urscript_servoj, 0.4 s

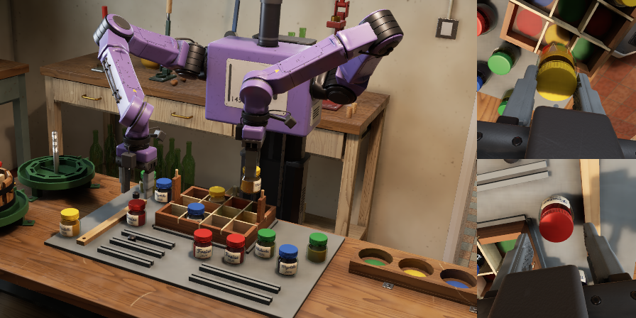R joints 118 31 46 95 94 73 -149, 531 -169 109, 0 0 -100, -4 -100 0, 60. L joints 139 27 44 114 -33 -73 2, 437 114 196, 0 0 -100, -98 -22 0, 43. Torso joints 744. Base. Camera 1813 607 789, -87 -34 -36, -38 92 6
servoj([2.0588, 0.5394, 0.8102, 1.6523, 1.6386, 1.2744, -2.6074]) # right
rq_move(92) # right
servoj([2.4312, 0.4774, 0.7733, 1.9830, -0.5746, -1.2701, 0.0298]) # left
rq_move(139) # left
set_torso([0.744])
set_base([0.000, 0.000, 0.0000])

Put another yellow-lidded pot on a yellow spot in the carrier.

servoj([2.0598, 0.5398, 0.8102, 1.6541, 1.6385, 1.2745, -2.6060]) # right
servoj([2.3219, 0.4322, 0.7125, 1.9990, -0.7387, -1.0957, 0.0299]) # left
rq_move(166) # left
set_base([0.000, 0.000, 0.0002])
